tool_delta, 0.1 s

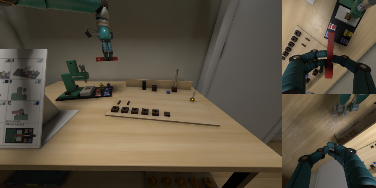R 352 -68 -76, -1 100 0, -80 -1 60, 0, tips 0 -7 145, 12 3 146, -12 3 146. L -183 60 545, 0 100 -1, -49 1 87, 6, tips 0 14 129, 12 -10 130, -12 -10 130. Base. Head 37 26. Camera 268, 0 44 90, 100 0 0

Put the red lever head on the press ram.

R500500500500500500500t500501500i500499499m500499500 L550536494500500528494t500485490i500514492m500514492 B500500500
